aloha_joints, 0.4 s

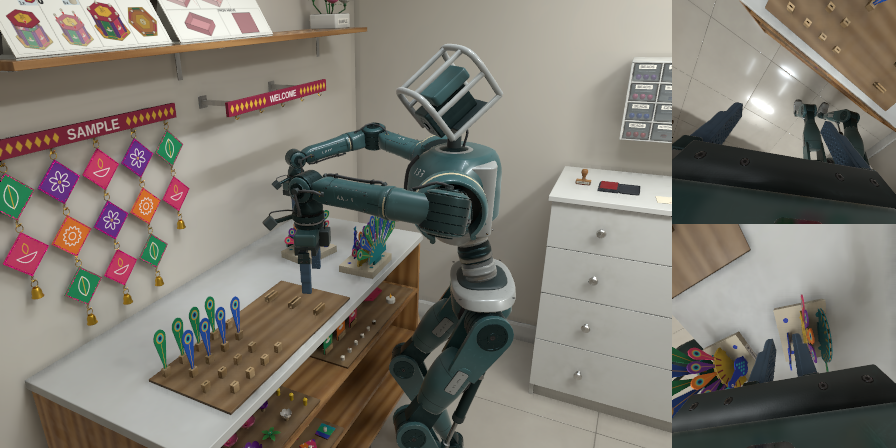R joints 100 46 -108 80 -80 81 -25, 537 -298 952, -2 1 -100, 84 -55 -2, 24. L joints -7 109 17 111 111 -91 25, 363 406 1081, 0 0 -100, 0 -100 0, 110. Torso joints 397. Base. Camera 150 1458 1632, 13 -92 -37, -99 -13 -3
[-0.131, 1.904, 0.294, 1.939, 1.935, -1.592, 0.444, 1.00, 1.752, 0.801, -1.890, 1.393, -1.399, 1.418, -0.432, 0.22, 0.397, 0.000, 0.000, 0.000]

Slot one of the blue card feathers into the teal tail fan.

[-0.130, 1.905, 0.295, 1.940, 1.935, -1.592, 0.445, 1.00, 1.752, 0.801, -1.890, 1.393, -1.399, 1.418, -0.433, 0.22, 0.397, -0.037, 0.042, 0.179]
